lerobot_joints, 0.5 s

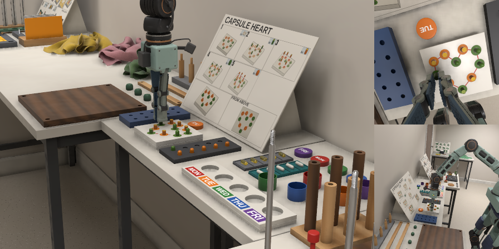R joints 13 54 17 93 -24 36 21, 564 -10 54, 0 0 -100, -9 -100 0, 9. Torso joints 437. Base. Camera -197 -1340 535, 51 80 -32, 84 -54 0
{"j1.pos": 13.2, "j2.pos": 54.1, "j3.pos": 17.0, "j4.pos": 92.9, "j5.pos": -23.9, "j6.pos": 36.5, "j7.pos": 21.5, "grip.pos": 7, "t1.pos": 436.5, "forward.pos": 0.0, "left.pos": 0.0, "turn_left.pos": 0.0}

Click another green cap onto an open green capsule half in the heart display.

{"j1.pos": 12.8, "j2.pos": 55.6, "j3.pos": 16.5, "j4.pos": 92.1, "j5.pos": -24.1, "j6.pos": 35.7, "j7.pos": 21.5, "grip.pos": 0, "t1.pos": 436.5, "forward.pos": -0.1, "left.pos": 0.0, "turn_left.pos": 0.0}
